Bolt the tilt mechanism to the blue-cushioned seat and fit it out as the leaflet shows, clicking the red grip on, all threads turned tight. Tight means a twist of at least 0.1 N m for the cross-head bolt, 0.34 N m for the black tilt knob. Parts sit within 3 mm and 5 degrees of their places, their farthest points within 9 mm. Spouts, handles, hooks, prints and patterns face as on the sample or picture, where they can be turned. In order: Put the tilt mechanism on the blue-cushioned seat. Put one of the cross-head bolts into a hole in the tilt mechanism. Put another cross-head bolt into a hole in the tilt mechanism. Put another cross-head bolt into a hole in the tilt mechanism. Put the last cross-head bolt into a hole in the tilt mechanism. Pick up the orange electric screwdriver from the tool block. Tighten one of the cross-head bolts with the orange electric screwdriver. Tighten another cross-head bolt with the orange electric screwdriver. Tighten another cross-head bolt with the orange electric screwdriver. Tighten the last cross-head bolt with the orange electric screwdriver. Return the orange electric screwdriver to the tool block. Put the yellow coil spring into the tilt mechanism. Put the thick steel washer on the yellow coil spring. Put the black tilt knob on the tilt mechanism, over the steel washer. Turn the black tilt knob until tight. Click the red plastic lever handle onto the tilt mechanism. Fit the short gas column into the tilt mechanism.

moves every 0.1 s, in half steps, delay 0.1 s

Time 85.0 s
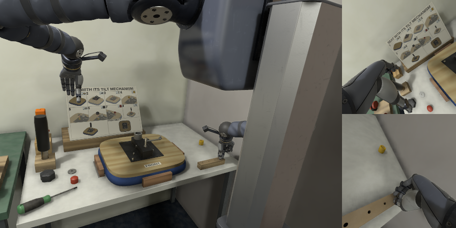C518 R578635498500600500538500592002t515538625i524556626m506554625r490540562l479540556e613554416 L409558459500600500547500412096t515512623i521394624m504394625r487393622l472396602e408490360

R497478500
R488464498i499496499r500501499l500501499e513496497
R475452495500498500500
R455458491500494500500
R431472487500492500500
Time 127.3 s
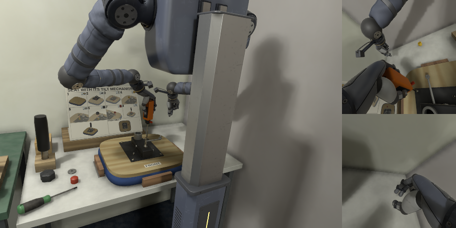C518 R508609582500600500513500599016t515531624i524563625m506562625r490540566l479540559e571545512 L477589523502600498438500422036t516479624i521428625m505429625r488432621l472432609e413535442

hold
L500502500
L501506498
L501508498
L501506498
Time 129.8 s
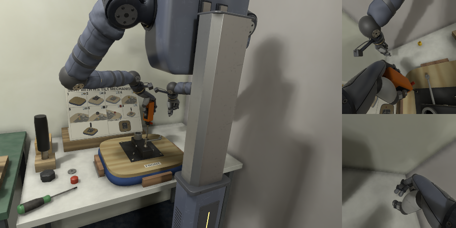C518 R508609581500600500513500599016t515531624i524563625m506562625r490540566l479540559e571545512 L478591523503600498438500422036t516479624i522428625m504429625r488432621l472432609e414536442

hold
hold
hold
L498512499
hold
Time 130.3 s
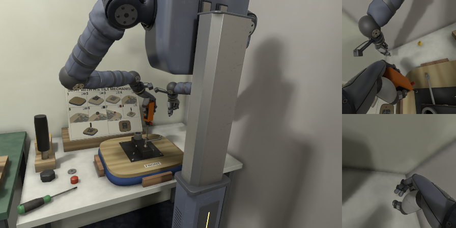C518 R508609582500600500513500599016t515531624i524563625m506562625r490540566l479540559e571545512 L478591523503600498438500422036t516479624i522428625m504429625r488432621l472432609e414536442

hold
hold
hold
hold
hold
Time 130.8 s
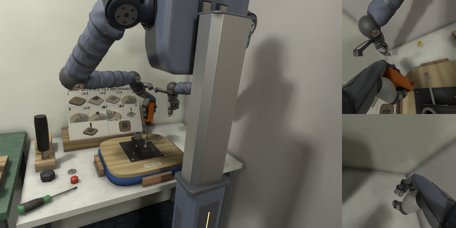C518 R508609582500600500513500599016t515531624i524563625m506562625r490540566l479540559e571545512 L478592523503600498438500422036t516479624i522428625m504429625r488432621l472432609e414536442

hold
hold
L497512497t503458483m501512496r500503500
hold
hold
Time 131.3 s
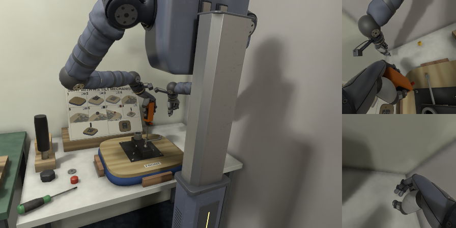C518 R508609581500600500513500599016t515531624i524563625m506562625r490540566l479540559e571545512 L478592523503600498438500422036t516479624i522428625m505429625r488432621l472432609e414536442

Lr500505499
hold
hold
hold
hold
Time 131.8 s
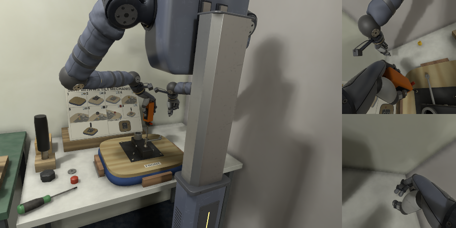C518 R508609582500600500513500599016t515531624i524563625m506562625r490540566l479540559e571545512 L478592523503600498438500422036t516479624i522428625m505429625r488432621l472432609e414536442

L500512497
hold
hold
L500512497498502499500
hold
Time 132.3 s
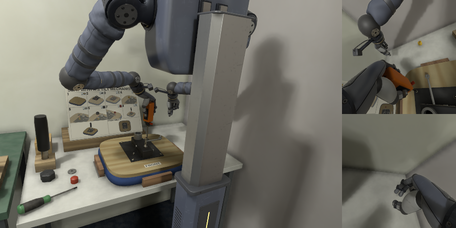C518 R508609581500600500513500599016t515531624i524563625m506562625r490540566l479540559e571545512 L478592523503600498438500422035t518479624i522428625m505429625r488434621l472432609e414536442

hold
Lt497458483m500510497r500502500
Lt493458483i500527491
Lt489459483m500508498r500503499
hold
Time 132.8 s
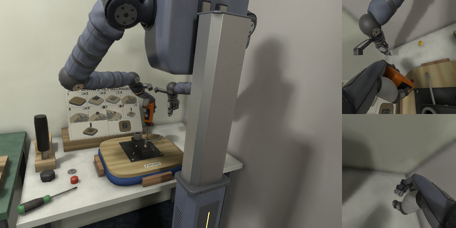C518 R508609581500600500513500599016t515531624i524563625m506562625r490540566l479540559e571545512 L477592523503600498439501421034t527478624i520427625m504432624r488437621l472432609e414536442

L503510497t487459483r500501500
L501504496497498500500
L501498496497492500500t485459482
L501494498499484502500
L501492498499476502500t486459482m501509497
L503490500500470500500
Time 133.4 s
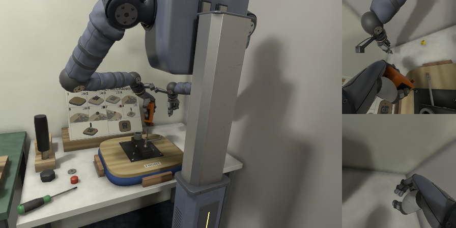C518 R508609582500600500513500599016t515531624i524563625m506562625r490540566l479540559e571545512 L477592523503600498446500416035t522478624i521427625m504431625r488437621l472432609e415538440

L502490501500468500500t489459482r501505498
L500490503500472500500i499526492r501508497
L500490503500476500500
L502490501500478500500
L502490501500478500500t499459483i499523492r501510497
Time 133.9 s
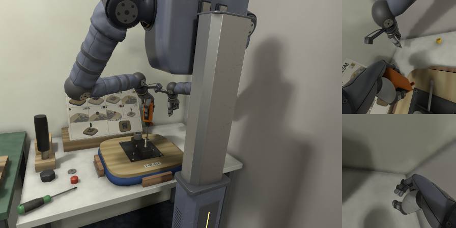C518 R508609582500600500513500599016t515531624i524563625m506562625r490540566l479540559e571545512 L478592523504600498473499404036t511479624i521429625m505428626r487432622l472432609e422544435

L503488500500480500500
L500492497499482502500t505459484i499520493r501511497
L501498496499488502500t508458485
L501496498500492500500
Lt509458484
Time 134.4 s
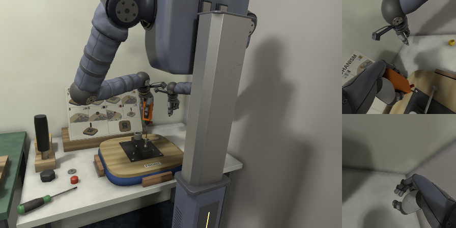C518 R508609582500600500513500599016t515531624i524563625m506562625r490540566l479540559e571544512 L478590523504600499491500400035t506480623i521431625m505428626r487430622l472432609e426547434

L500498500499498502500
Lt510458484r501511496
hold
L498496499
L497488497t509457483i499521493r501509497
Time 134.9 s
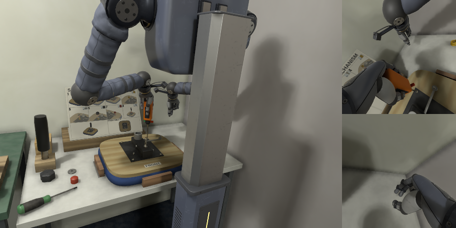C518 R508609582500600500513500599016t515531624i524563625m506562625r490540566l479540559e571545512 L478590524504600499494499400036t510480624i521430625m505429625r487432621l472432609e427547434

L494476495
L480458489500498500500
L464444481500494500500
L443450468500490500500
L422466459498488499500e446474453
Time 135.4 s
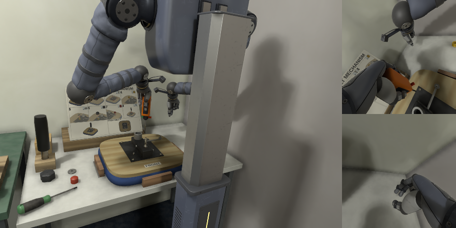C518 R508609582500600500513500599016t515531624i524563625m506562625r490540566l479540559e571545512 L473582521504600499496499400036t513480624i521430625m505429625r487433621l472432609e423545433

L412484453498486499500e442470439
L412496453498486499500
L425508459497488500500t506457483
L442518470499490502500
L464532481500494500500
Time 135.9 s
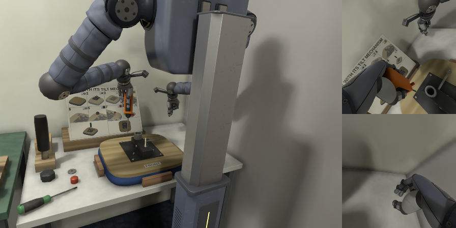C518 R508609582500600500513500599016t515531624i524563625m506562625r490540566l479540559e571544512 L451578509505600499508498400036t514480624i521429625m505429625r487433621l472432609e410538417

L482540490
L494532498
L498518499
L501506498
hold
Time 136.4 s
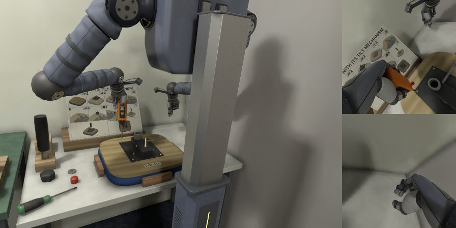C518 R508609582500600500513500599016t515531624i524563625m506562625r490540566l479540559e571544512 L446587507505600499511498401036t515480624i521429625m505429625r487434621l472432609e409538411

hold
L502498501
hold
L500504500
L500508500503498500500
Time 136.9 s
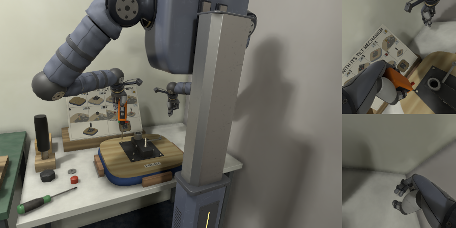C518 R508609582500600500513500599016t515531624i524563625m506562625r490540566l479540559e571544512 L446587507505600499511498401036t515480624i521429625m505429625r487434621l472432609e409538411

L500510500
L500508500501500498500
L501504498
hold
hold
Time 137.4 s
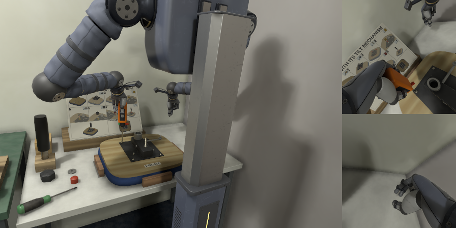C518 R508609582500600500513500599016t515531624i524563625m506562625r490540566l479540559e571544512 L446590507506600500511499401036t515480624i521429625m505429625r487434621l472432609e410538410

L500498500
L500502500
L500506500
L501506498t506457483i499523493m499511497r501508497
L501504498
L501506498
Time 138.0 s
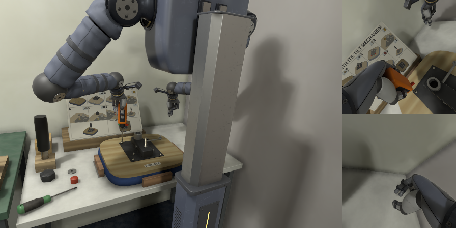C518 R508609582500600500513500599016t515531624i524563625m506562625r490540566l479540559e571544512 L446591507506600500511499401036t516480624i521429625m505429625r487434621l472432609e410539410

L500508500
L498510499
Lt501458483i500524492m500509497r501506498
hold
L500512497
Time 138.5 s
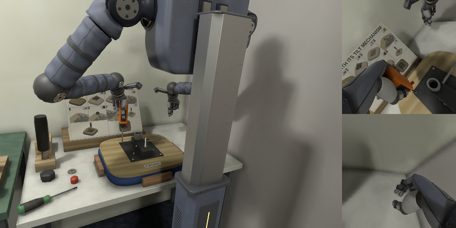C518 R508609582500600500513500599016t515531624i524563625m506562625r490540566l479540559e571544512 L446591507506600501511500401035t519479624i521428625m504430625r487436620l472432609e411539410

hold
Lt499458483
hold
L497512497
hold
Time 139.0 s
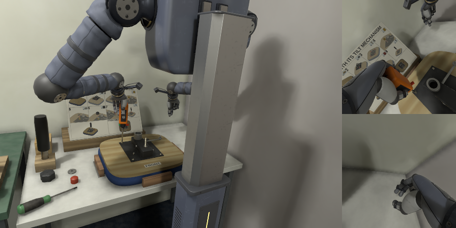C518 R508609581500600500513500599016t515531624i524563625m506562625r490540566l479540559e571544512 L446591507506600501511500401035t518480624i521428625m504430625r488435620l472432609e411539410

hold
Lt499458483r501506498
hold
hold
hold
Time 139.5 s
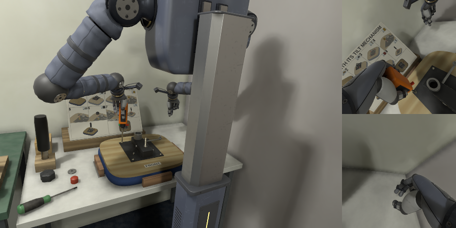C518 R508609582500600500513500599016t515531624i524563625m506562625r490540566l479540559e571544512 L446591507506600500511500401035t517479624i521428625m504430625r488435620l472432609e411539410

L497512497
hold
hold
L500512497
Lt499458483m501510497
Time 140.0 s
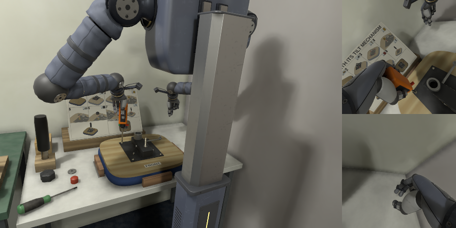C518 R508609581500600500513500599016t515531624i524563625m506562625r490540566l479540559e571544512 L446592507506600500511500401035t516479624i521428625m504429625r488435620l472432609e411539410

hold
L497512497
hold
hold
hold
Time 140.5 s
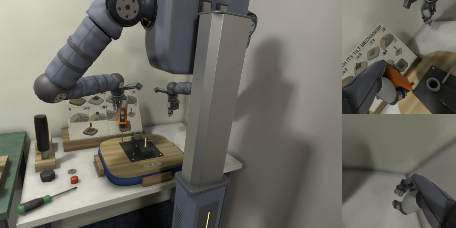C518 R508609581500600500513500599016t515531624i524563625m506562625r490540566l479540559e571544512 L446592507506600500511500401036t514479624i522429625m505429625r488433620l472432609e411539410

L500512497
hold
hold
L497512497
hold
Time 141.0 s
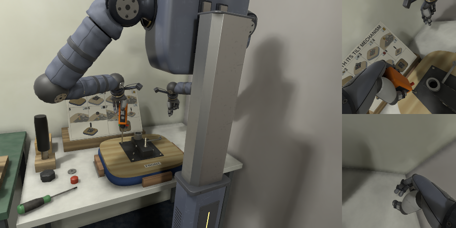C518 R508609582500600500513500599016t515531624i524563625m506562625r490540566l479540559e571544512 L446592507506600500511500401036t514479624i522429625m505429625r488433620l472432609e411539410

hold
hold
L500512497t503458484m500511498
hold
hold
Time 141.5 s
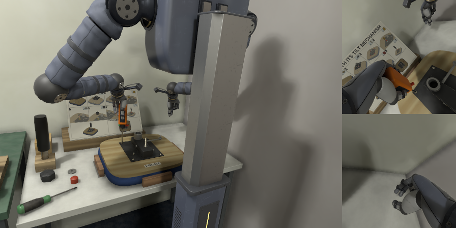C518 R508609582500600500513500599016t515531624i524563625m506562625r490540566l479540559e571544512 L446592507506600500511500401036t514479624i522429625m505429625r488433620l472432609e411539410

hold
L498512499
Lt494458483i499525492m500508498r501505498
hold
L503512500t488458483i501527492m501506498r501503499
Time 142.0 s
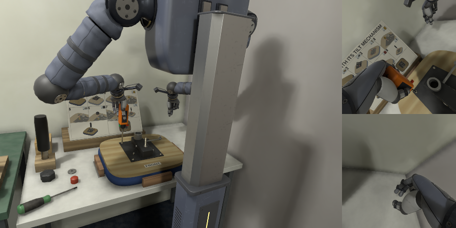C518 R508609581500600500513500599016t515531624i524563625m506562625r490540566l479540559e571544512 L446592507505600501513500401034t525478624i519427625m504432625r488440619l472432609e411540410

hold
Lt487458482
L501510498t486458482
hold
Lt485458482m501507498
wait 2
L501504498500500500500
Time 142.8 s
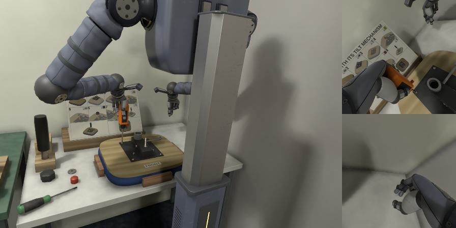C518 R508609581500600500513500599016t515531624i524563625m506562625r490540566l479540559e571544512 L446592507505600501514500401034t524478624i519427625m504431625r488439619l472432609e412540410

L501498498500492500500
L501494498498484499500
L500490500500476500500
L500490500500472500500
L500490500500470500500t490459482i500526492r501507498
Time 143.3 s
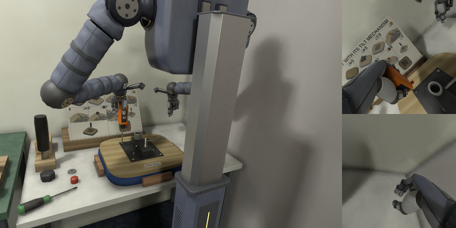C518 R508609582500600500513500599016t515531624i524563625m506562625r490540566l479540559e571545512 L446592507505600501531500405035t518478624i520427626m505429626r488435621l472432609e416543409

L500490500500472500500
L500490500500474500500t494459483m500511497
L500490500500476500500i500524493
L500490500500478500500
L501488498500482500500t501459483i499521493r502511496
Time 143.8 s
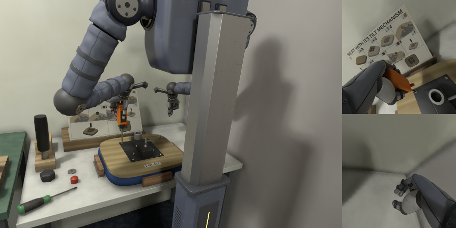C518 R508609582500600500513500599016t515531624i524563625m506562625r490540566l479540559e571544512 L446592507505600503555499417035t507479624i522430626m505428626r488430622l472432609e425549410

L501488498500484500500t504459484
L503496497499486502500t508459485i498518494
L500496497499490502500t510459485r501512496
Lt511459485r500511496
L500498500498498499500t511458485
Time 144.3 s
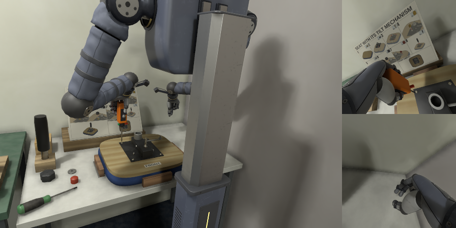C518 R508609582500600500513500599016t515531624i524563625m506562625r490540566l479540559e571544512 L446590507504600504566500425035t505479623i522431625m505428626r489429621l472432609e430551412

Lt511458484
Lt511458484i498519494
L498496499
L495488496t510458483i499521493r501508498
L486476491e483490496
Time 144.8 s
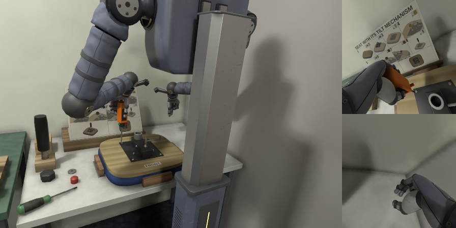C518 R508609582500600500513500599016t515531624i524563625m506562625r490540566l479540559e571544512 L445589507505600503566499425036t510480624i521429626m505428626r488431620l472432609e430551412

L467468480500502500500e466482482
L446466471t508458483r501508498e454474467
L425478462500504500500e444462451
L411490457500506500500e439452439
L401496460500506500500e439444439
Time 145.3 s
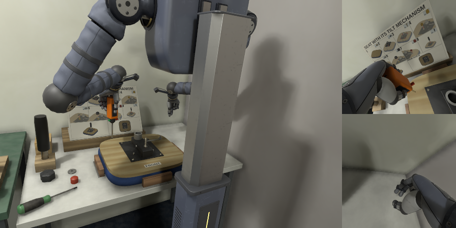C518 R508609582500600500513500599016t515531624i524563625m506562625r490540566l479540559e571544512 L431583500505600503564499423036t515479624i522428626m505429626r488433620l472432609e420545405

L397498464500504500500i498524492e441440446
L396498472500504500500e448438457
L400500477500504500500e453440466
L399498484502504501500
L397498490499506502500
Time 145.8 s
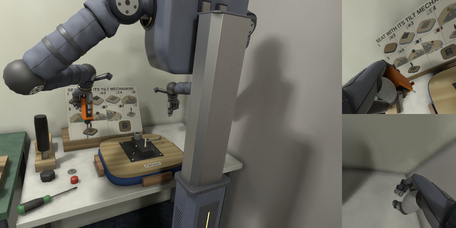C518 R508609582500600500513500599016t515531624i524563625m506562625r490540566l479540559e571544512 L403583492505600503561499420036t516479624i521428626m505429626r488433620l472432609e405529391

L396498497499506502500
L397500503500504500500
L396498510502504501500
L396498516502504501500
L397498521500504500500
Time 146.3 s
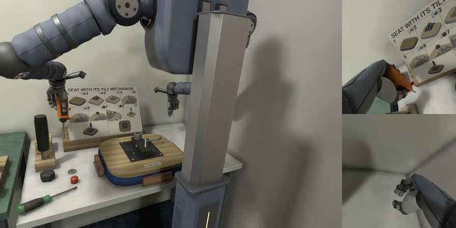C518 R508609582500600500513500599016t515531624i524563625m506562625r490540566l479540559e571544512 L374583492505600503556499417036t516479624i521428626m505429626r488433620l472432609e397519392

L399498528500506500500
L404498532
L416498532500504503500
L437504526
L459512518500502500500
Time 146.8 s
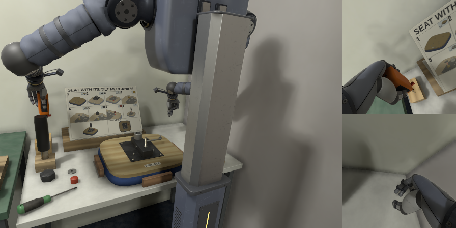C518 R508609582500600500513500599016t515531624i524563625m506562625r490540566l479540559e571544512 L348584500505600502553499415036t516479624i521428626m505429626r488433620l472432609e393519407

L482514509
L496512502
L501508498500500503500
hold
hold
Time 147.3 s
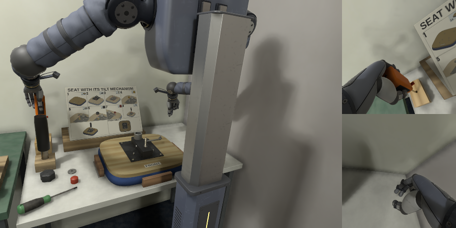C518 R508609582500600500513500599016t515531624i524563625m506562625r490540566l479540559e571544512 L344588502505600502552499415036t516479624i521428626m505429626r488433620l472432609e394521414

hold
hold
hold
L501496498
L501494498t503458483m500511496r500506498
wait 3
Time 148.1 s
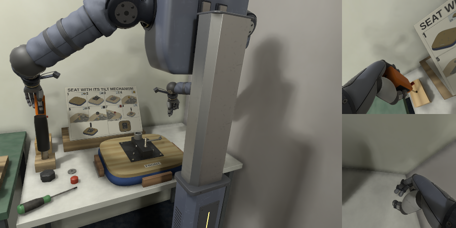C518 R508609582500600500513500599016t515531624i524563625m506562625r490540566l479540559e571544512 L344587502505600502552499415036t516479624i521428626m505429626r488434620l472432609e394520414

L500500500
L500502500501500498500
L500504497504500498500
L498504496504500498500
L498506496504500498500
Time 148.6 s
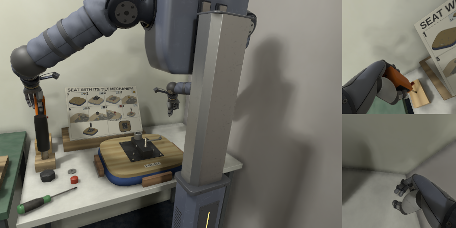C518 R508609582500600500513500599016t515531624i524563625m506562625r490540566l479540559e571544512 L344589502506600504552500415036t516479624i521428626m505429626r488434620l472432609e394521414

L498506499
L500506500t502458483
L502506501
L501506498
L501506498
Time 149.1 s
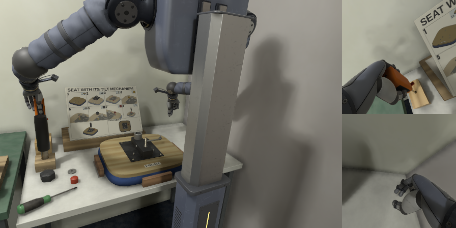C518 R508609582500600500513500599016t515531624i524563625m506562625r490540566l479540559e571544512 L344591502507600505552501415036t516479624i521428626m505429626r488433620l472432609e395522414

L500506500
L502506501
hold
hold
hold
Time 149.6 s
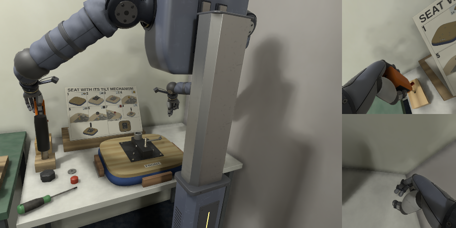C518 R508609582500600500513500599016t515531624i524563625m506562625r490540566l479540559e571544512 L344593502507600505552501415036t516479624i521428626m505429626r488433620l472432609e396523415

L500510497
L501524498
L502538501
L502546501
L500538500
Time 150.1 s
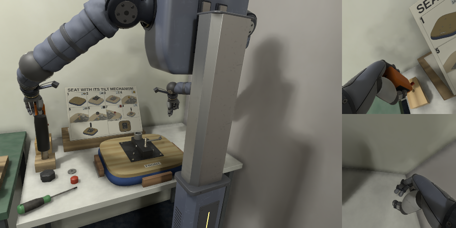C518 R508609582500600500513500599016t515531624i524563625m506562625r490540566l479540559e571544512 L344600502507600506552501415036t516479624i521428626m505429626r488433620l472432609e397525418

L501526498
L501518498
L501512498
L500504500
L500500500
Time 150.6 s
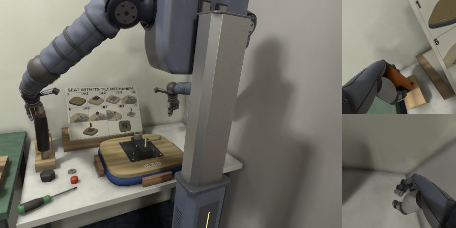C518 R508609582500600500513500599016t515531624i524563625m506562625r490540566l479540559e571544512 L344606502507600506552501415036t516479624i521428626m505429625r488433620l472432609e400528423

hold
hold
R505502497500504500500t500496500i500504500m500504500 L500502500t501468490i500518495m500508498r501504499
R515502491500508500500t500487500i500513500m500513500 L500500500t500489498i500506499m500503499r500502500
R526506485500514500500t500487500i500513500m500513500 L501492498t500501500i500499500m500499500r500499500l500499500
R538508479500522500500 L501480498t500502500i500498500m500498500r500498500l500497500
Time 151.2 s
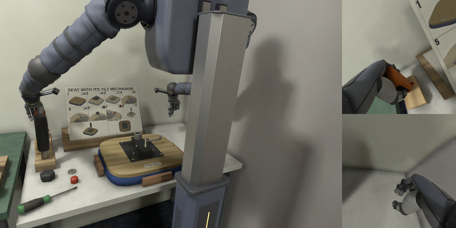C518 R509609581500600500516500599025t515527624i524567625m506567625r490540566l479540559e571545511 L344606502507600506552501415037t516480624i521428626m505429626r488433620l472432609e400528423

R551512472500528500500 L500456500t500502500i500497500m500497500r500496500l500496500
R560512469500532500500 L500436500t500503500i500496500m500496500r500496500l500495500
R562514466500534500500 L501426498t500510500i500489500m500489500r500487501l501488500e475468464
R561514464500534500500 L504424498t500515500i500484500m500484500r500481501l500482500
R561514467500534500500 L507432498t500512500i500488500m500487500
